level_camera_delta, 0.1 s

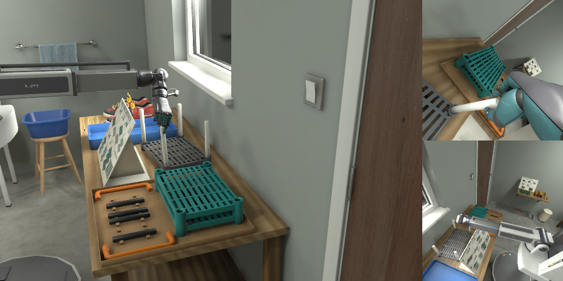R -212 532 1522, -22 97 -12, 45 -1 -89, 0, tips 15 33 122, 16 63 122, 7 33 74, -8 29 66, -17 31 59. Base. Camera 738, -1 36 93, 100 2 0

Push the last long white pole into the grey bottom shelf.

R501502502500500500499t500507498i501494499m500500500r499500499l501500500
